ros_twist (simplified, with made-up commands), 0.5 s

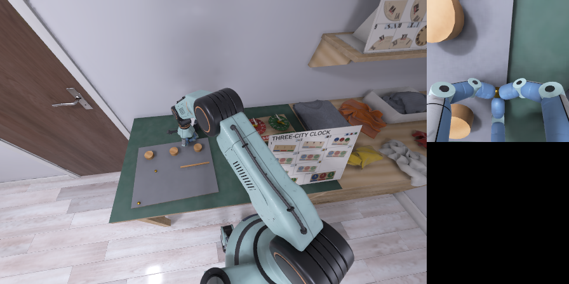R 550 288 12, 0 1 -100, 91 -42 -1, 8, tips 0 -13 132, 10 5 132, -11 7 133. Base. Head -7 56. Camera 40 201 733, 56 -7 -83, -13 -99 0

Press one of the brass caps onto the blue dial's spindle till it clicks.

twist: {linear: {x: 0.012, y: -0.100, z: 0.080}, angular: {x: -0.01, y: 0.01, z: -0.14}}
gripper: {position: 0.000}
thumb: {thumb_x: 0.000, thumb_y: 0.002, thumb_z: -0.001}
index: {index_x: 0.000, index_y: 0.000, index_z: 0.000}
middle: {middle_x: 0.000, middle_y: 0.000, middle_z: 0.000}
cmd_vel: {linear: {x: 0.000, y: 0.000}, angular: {z: 0.000}}
head: {pan: 0.00, tilt: 0.00}
